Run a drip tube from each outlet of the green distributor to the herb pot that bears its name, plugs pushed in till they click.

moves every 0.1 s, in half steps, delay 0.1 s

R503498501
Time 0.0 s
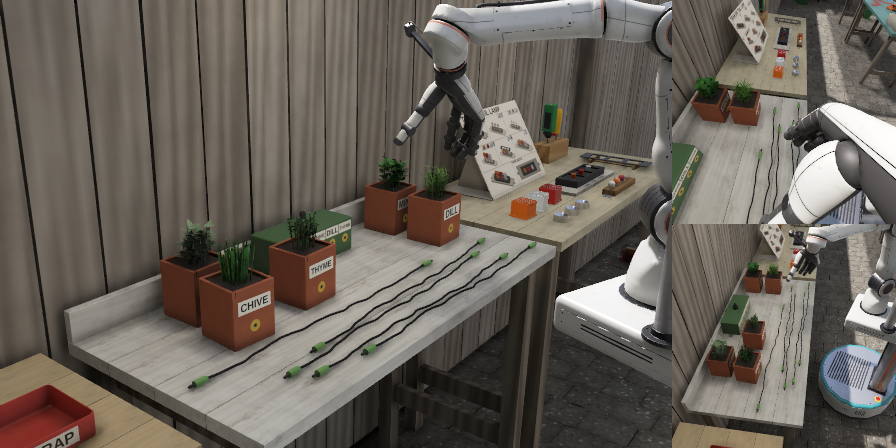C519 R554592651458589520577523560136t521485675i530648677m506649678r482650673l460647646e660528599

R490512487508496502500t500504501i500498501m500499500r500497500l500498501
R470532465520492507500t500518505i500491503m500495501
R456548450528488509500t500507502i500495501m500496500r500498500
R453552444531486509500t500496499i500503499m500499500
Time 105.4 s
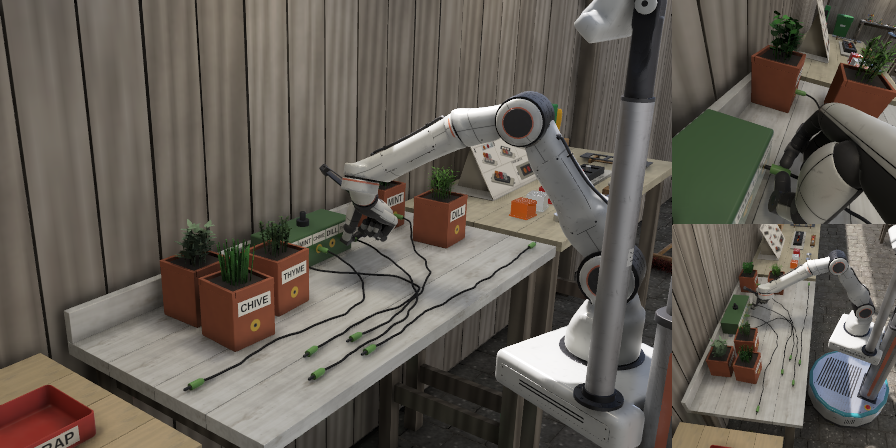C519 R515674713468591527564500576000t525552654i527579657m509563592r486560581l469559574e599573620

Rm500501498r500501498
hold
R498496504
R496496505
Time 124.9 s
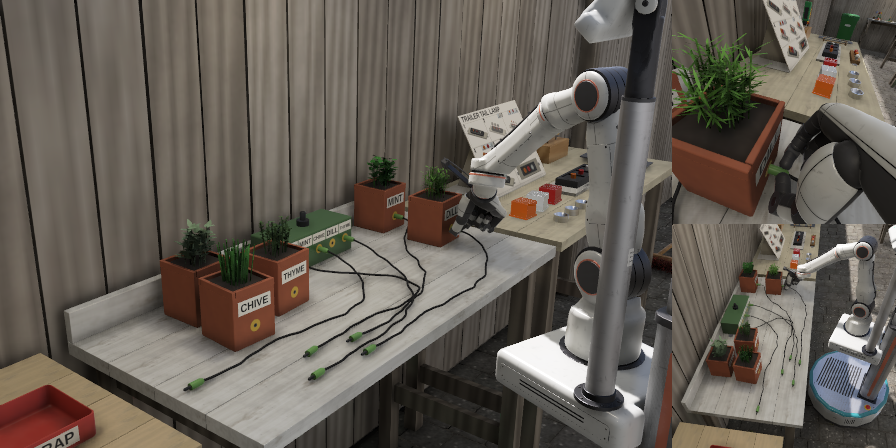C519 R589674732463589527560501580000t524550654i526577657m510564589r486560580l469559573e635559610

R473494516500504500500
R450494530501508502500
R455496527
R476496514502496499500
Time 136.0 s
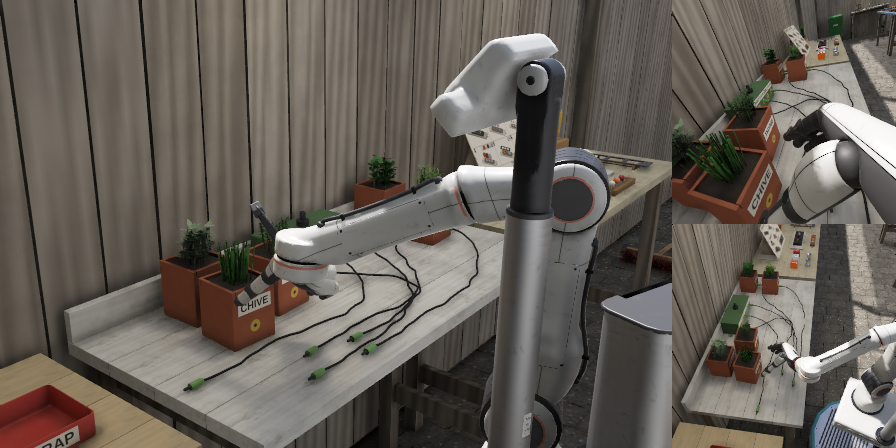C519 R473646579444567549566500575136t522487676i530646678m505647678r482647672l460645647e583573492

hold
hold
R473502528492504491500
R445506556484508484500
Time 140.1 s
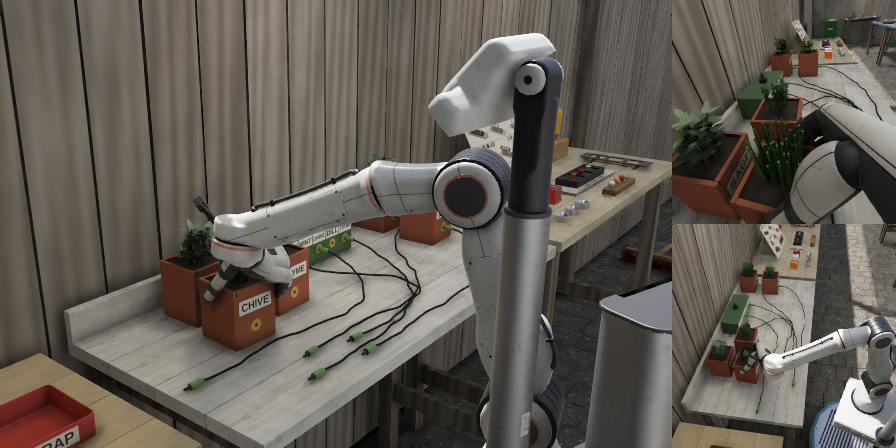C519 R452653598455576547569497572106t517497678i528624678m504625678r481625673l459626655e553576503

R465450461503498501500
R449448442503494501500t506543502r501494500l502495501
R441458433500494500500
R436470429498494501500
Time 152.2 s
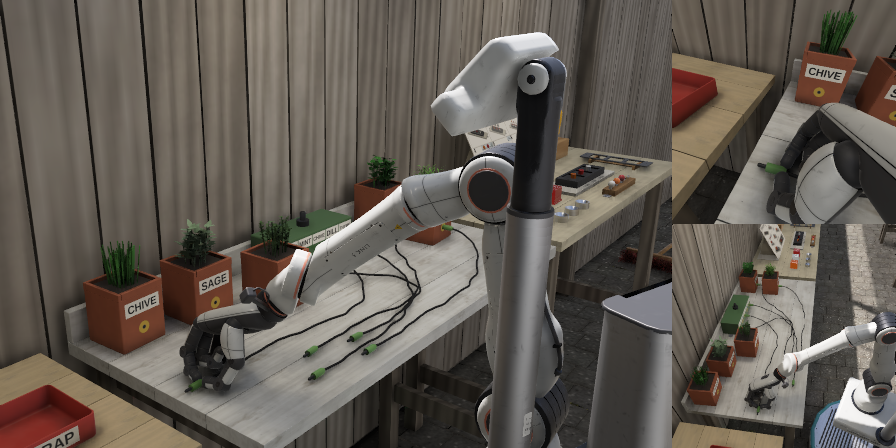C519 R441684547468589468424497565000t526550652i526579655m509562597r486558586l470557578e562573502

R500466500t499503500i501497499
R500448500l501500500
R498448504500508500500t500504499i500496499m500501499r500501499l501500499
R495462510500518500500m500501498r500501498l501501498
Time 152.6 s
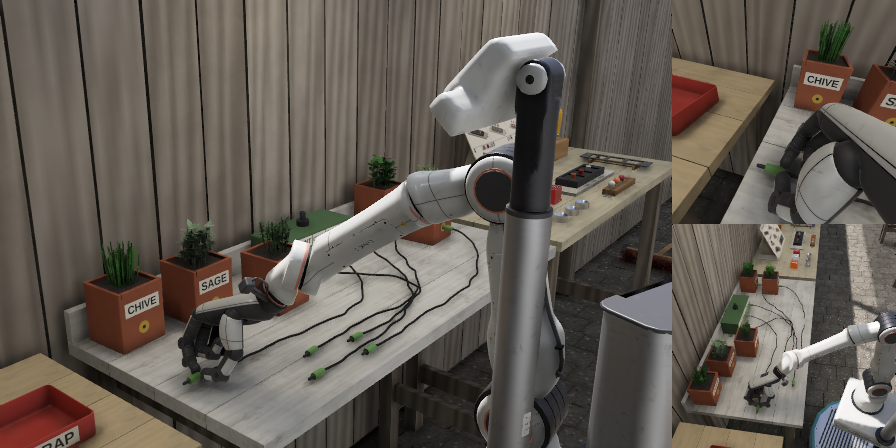C519 R440677547468589468425496565000t525550654i527579656m509562597r486558586l469557579e565573500

R492474514500524500500t501505498i501495498m500501497r500501497l500501498
R494482513500524500500t501506498i501494498l500501498
R493488511500522500500t501507497i501493497m500500498
R493492511500520500500t501508497m500500498r499501498l501500498
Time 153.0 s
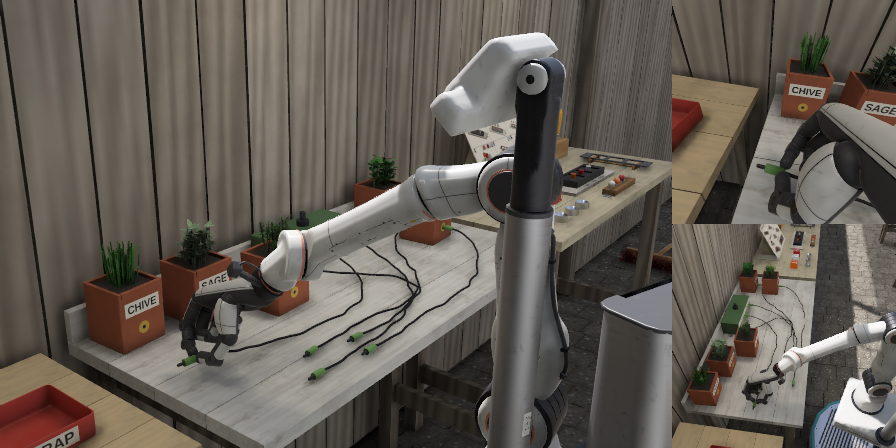C519 R438671550463589474437497578000t525551654i526578657m509563594r486559583l469558576e568573498

R493492511500520500500t501509496i501492496
R493492511500520500500t501510496i502491496m500501498r500501498l500501498
R494492513500522500500
R494494513499524498500i502491495m500501498r500501498
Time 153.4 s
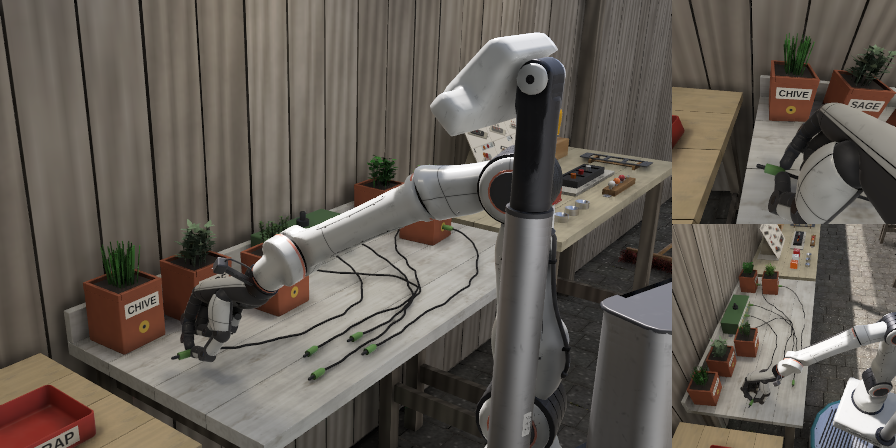C519 R436670553459589479448497585000t525551654i526578657m509563592r486560582l469558574e567573498

R492494514499526498500
R489492516500530500500
R488490519500534500500
R486492520500536500500
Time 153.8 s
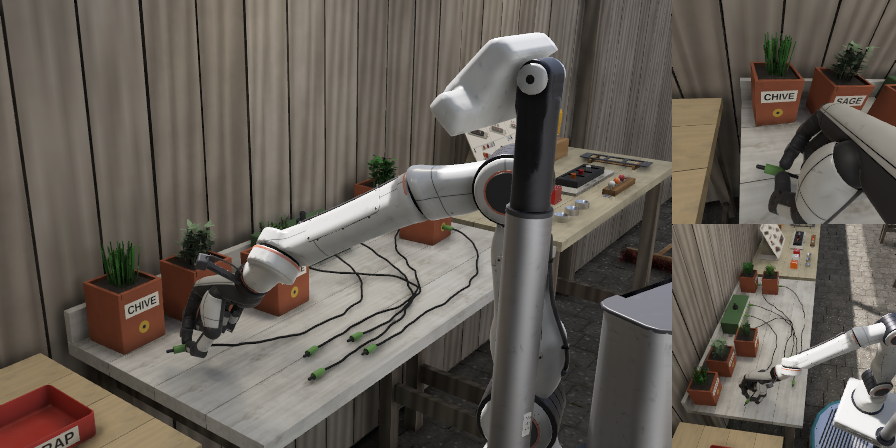C519 R434668556456589486465498594000t525551654i526578657m509564590r486561580l469559573e565573498

R485494521500538500500
R485496521500538500500
R485496521500536500500
R485498521500536500500
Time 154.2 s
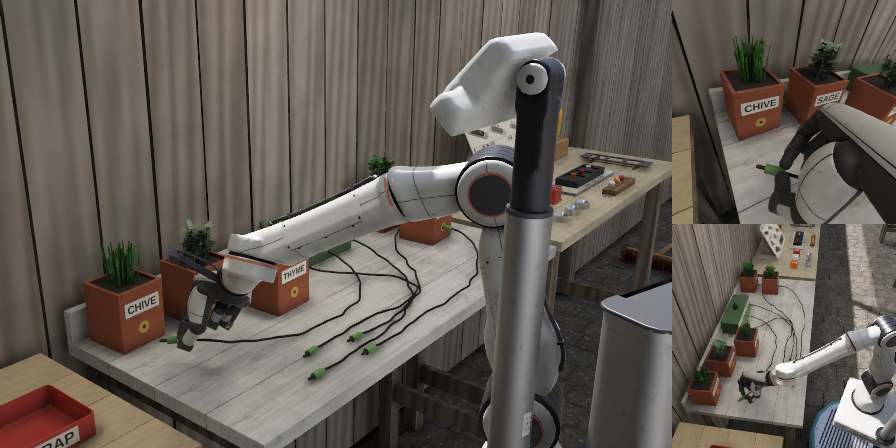C519 R430667561454589498492498600000t525551654i526578657m509564590r486561580l469559573e558574499

R485502518500538500500
R485504518500536500500
R484504519499536498500
R484504519499536498500
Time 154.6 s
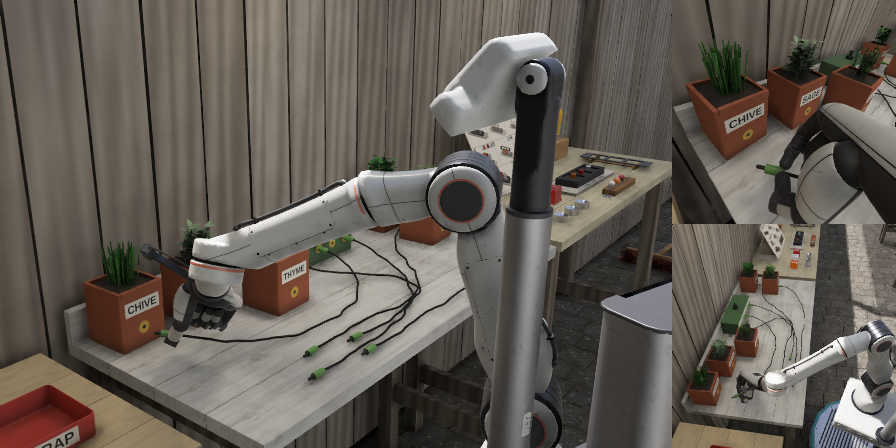C519 R426667566454588510519499598000t525551654i526578657m509564590r486561580l469559573e547577501

R484506519500536500500
R484510519500536500500t502510496m500500499r500501499l500500499
R482512520500536500500
R481514519500536500500
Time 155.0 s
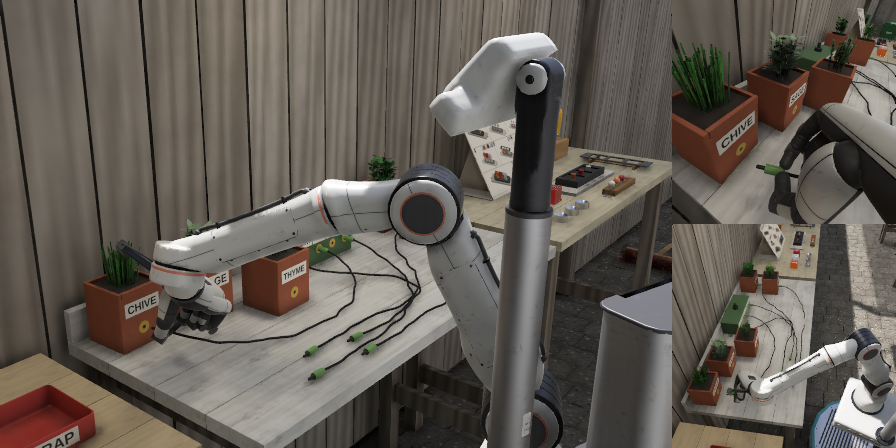C519 R423669571459589522545499589000t525551655i526578657m509564590r486561580l469559573e534582503

R486512515500530500500
hold
hold
Rt502508496i501492496
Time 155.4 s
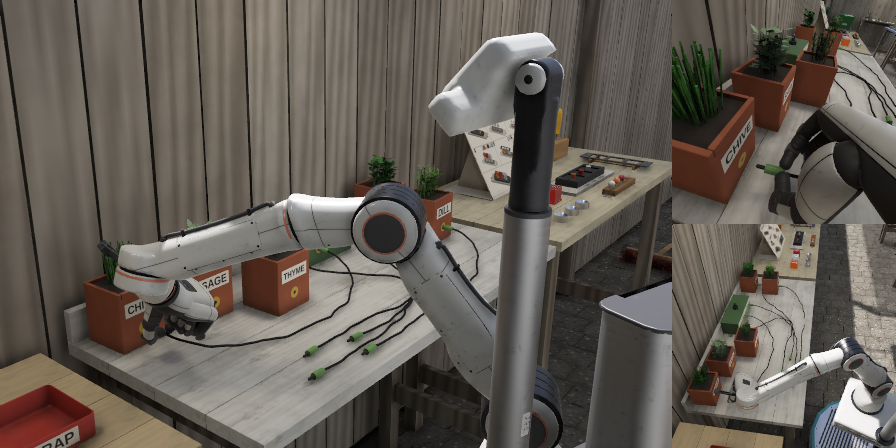C519 R419671575464589529563499578000t525551655i526578657m509564589r486561579l468559572e523589505

Rt502506497i500495497
R499502505497500499500t502505498i501496498l501500500
R492506519495502496500m500500501
R487508524495502496500r499500500l501500501
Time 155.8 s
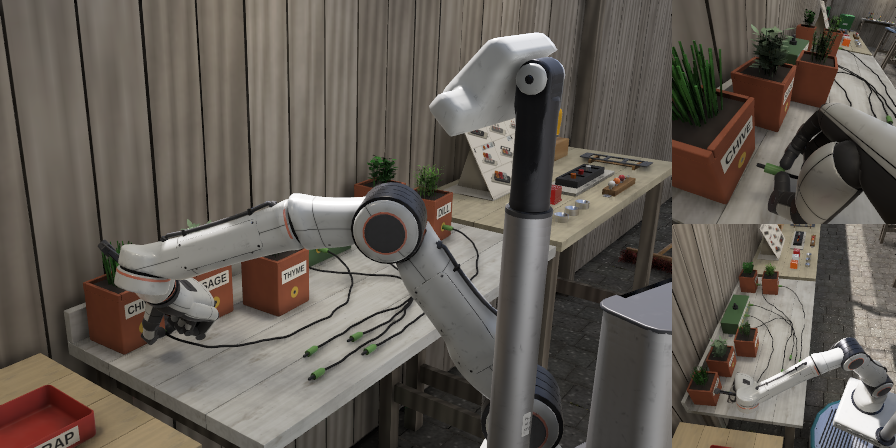C519 R419671575465589529562500578000t525551655i526578657m509564589r486561579l468559572e523590506

R486506520496500498500
R491502512t501505497i500495497
Ri500496498
hold
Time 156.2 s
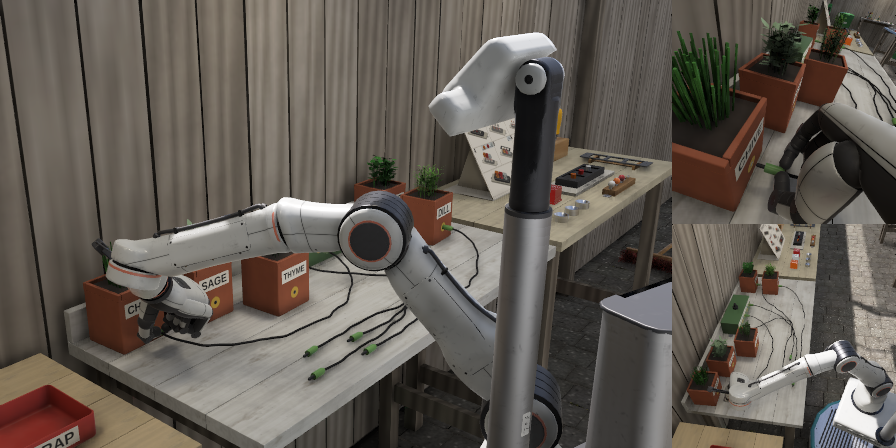C519 R416674579467591526563500578000t525551655i526578657m509564590r485561580l469559573e518594508

Rt501505498
hold
R499498503500498500500
R496498505499494498500
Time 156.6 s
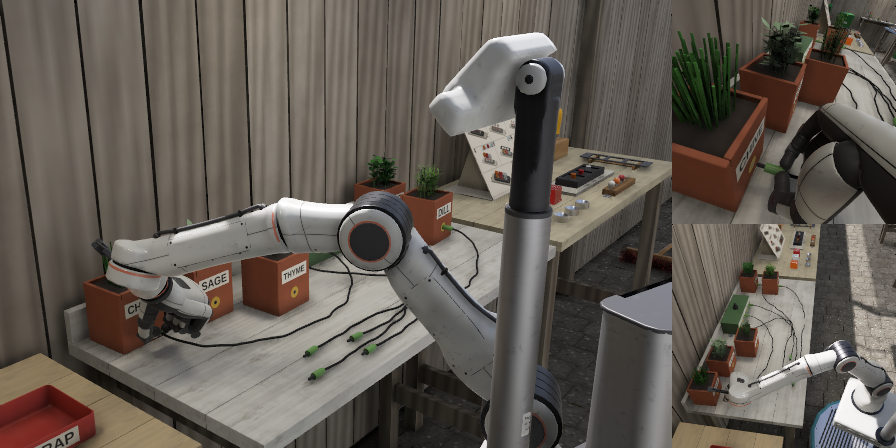C519 R416673579467591526563500578000t525551655i526578657m509564590r485561580l469559573e518594508

R492498507498492497500
R494496506
R498498504
hold
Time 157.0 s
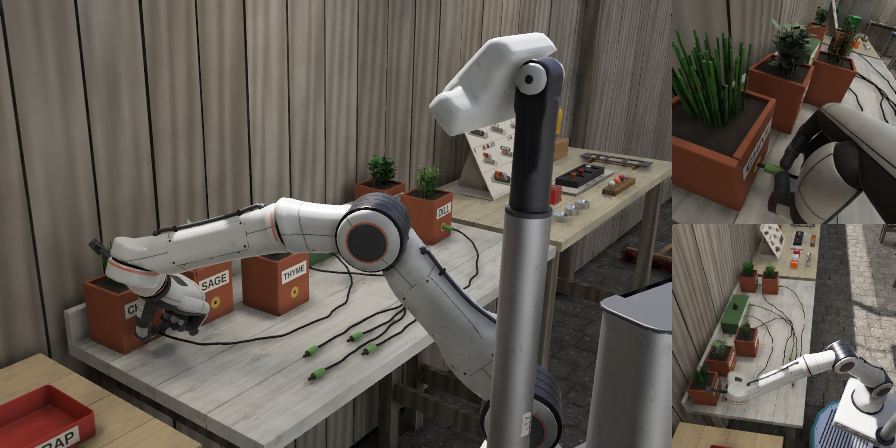C519 R415673581468591524560500580000t525551655i526578657m509564590r485561580l469559573e517594509

hold
hold
hold
hold
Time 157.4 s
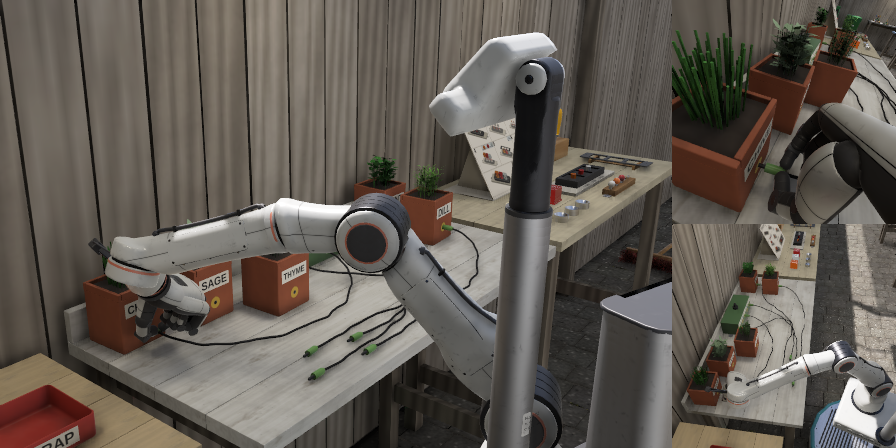C519 R415674581467591524560500580000t525551655i526578657m509564590r485561580l469559573e517595509

R498496501t502506497i501495497m500499501r500499501
R496496500t502510495i502491495m500499502r500499502l501499501
Rt503515493i503486492r500499501
R498498501t503519490i504482489m500500499r500500499l501500500
Rt503521489i504479487l500501499
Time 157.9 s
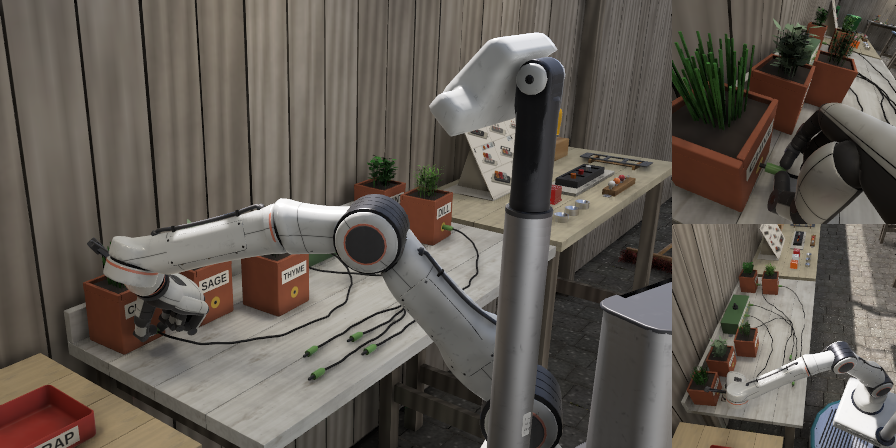C519 R414673581468591524560500580000t526552654i526579657m509563591r485560581l469558574e517595509

R497498502t504524487i505477485r500501498
R494498506500502500500t504526485i506475483m500501499
R489496509500504500500t504527484i506474482
R484496512500504500500
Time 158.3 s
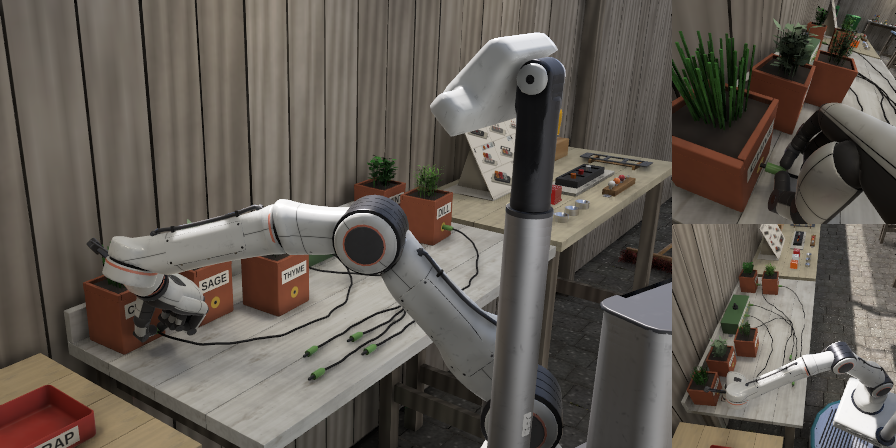C519 R414674581468591524561500579000t525552654i526579658m509564590r486561580l468559573e516596510

R482498513500504500500
R483496515501504502500
R488498512500504500500
R488496514t504526485i506473481l501500499
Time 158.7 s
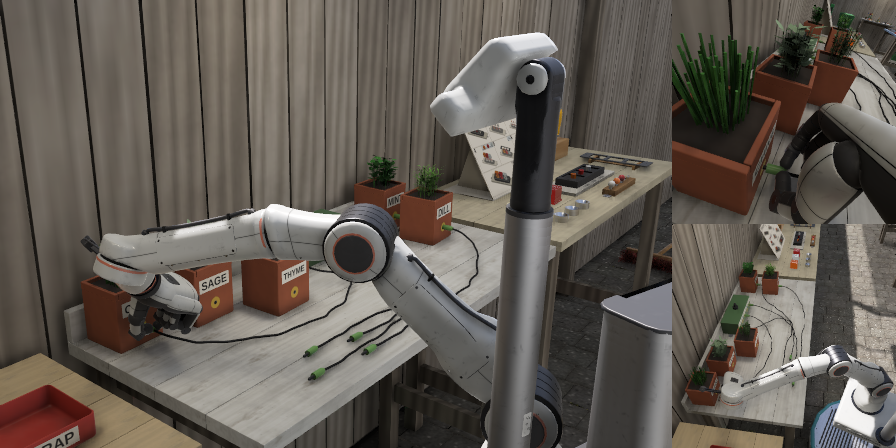C519 R411674583469592525564500577000t524552654i526579658m509564589r486561580l468559573e513599511

R488498514502502499500
R490498515
R494498513501500502500
R498496508501496502500
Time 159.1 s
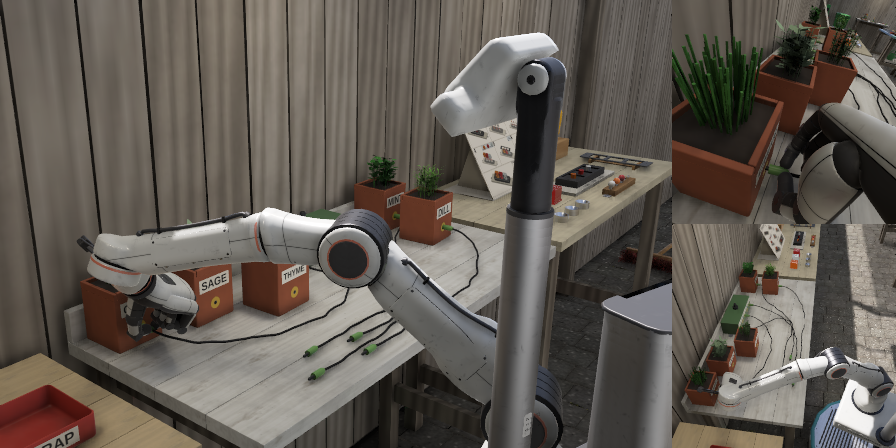C519 R410674583470592526565500576000t520553654i526579658m509564589r486561579l469559572e511602511

R503496505500492500500
R503498505
R503498505500498500500
hold
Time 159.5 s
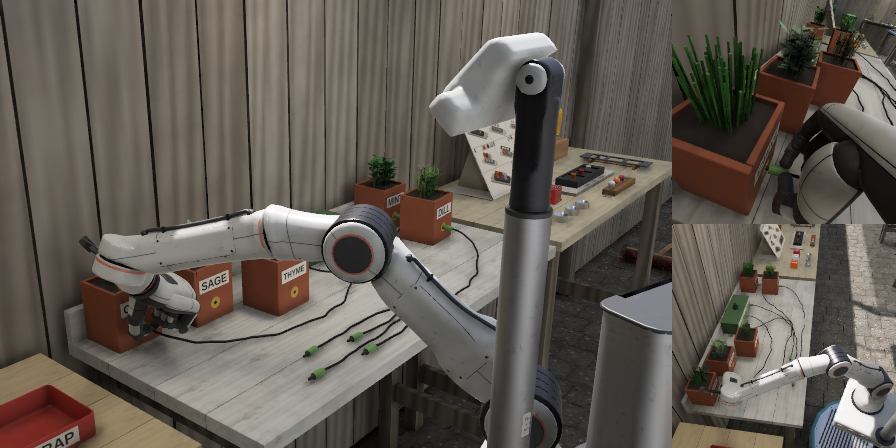C519 R410674583468591525562500578000t521552654i526579658m509564589r486561579l469559572e512599511

hold
R497496507500506500500
R491496508500512500500
R487496510
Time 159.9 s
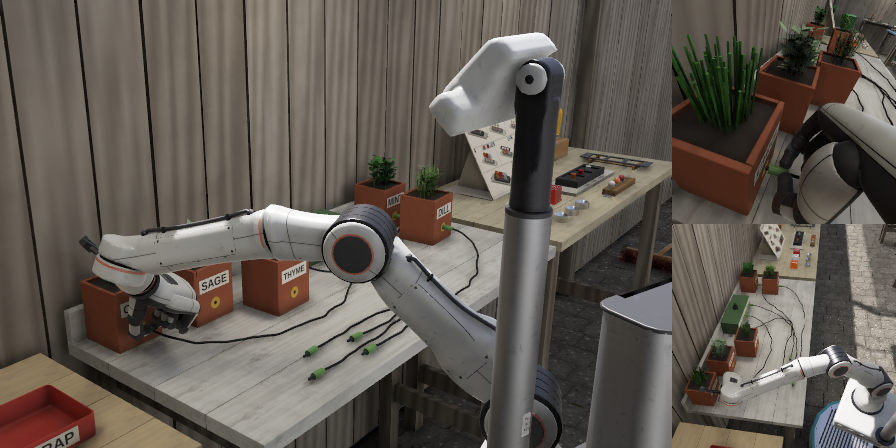C519 R410673583468591526563500577000t521552654i526579658m509564589r486561579l469559572e512600511

R488496512
R491498512
R493498511
R498498508500496500500
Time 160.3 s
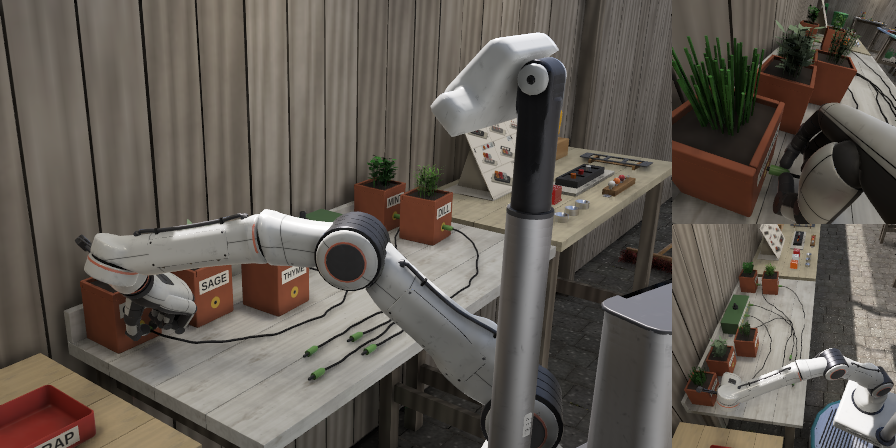C519 R409673583469591527566500575000t519552654i526579658m509564589r486561579l469559572e510603511

R500498504500494500500
R502498503500496500500
R500498504500498500500
hold
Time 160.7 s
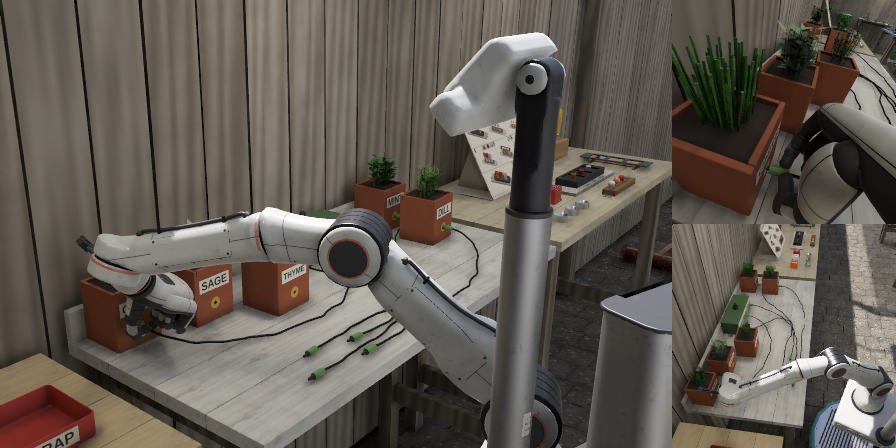C519 R409673583469591526564500577000t520552654i526579658m509564589r486561579l469559572e511601511

hold
R498498504500504500500
R496498505501506502500
R496498505506504506500
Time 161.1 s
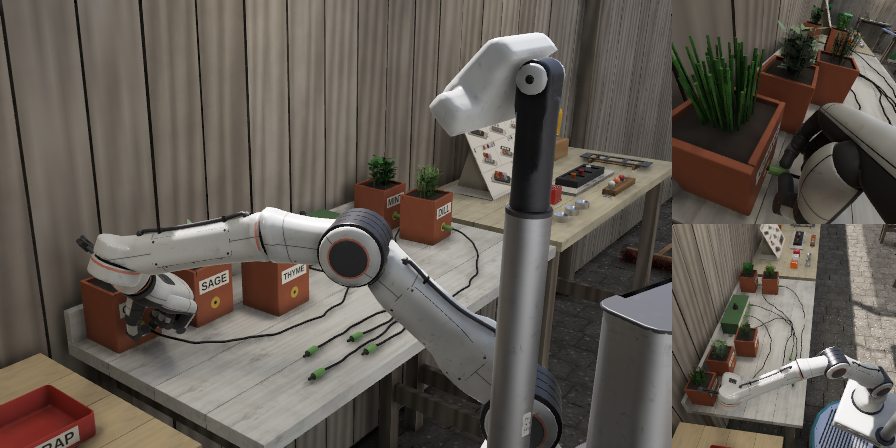C519 R409673583469591526565500576000t520552654i526579658m509564589r486561579l469559572e510602511

R496500505508500509500
R496498509501492502500
R496494512495488491500
R493492511489496486500
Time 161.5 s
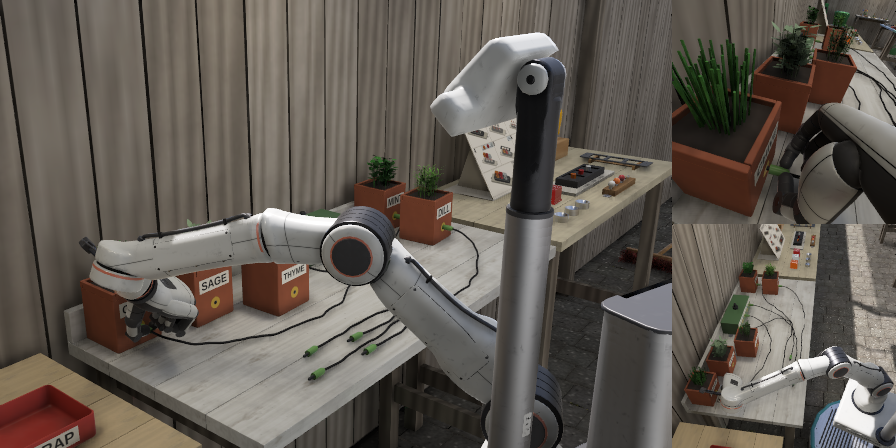C519 R409674583466589529565500576000t520552654i526579658m509564589r486561579l469559572e512600510

R491492508490510487500
R489496504499516498500
R490500503507514508500
R493500509507502508500
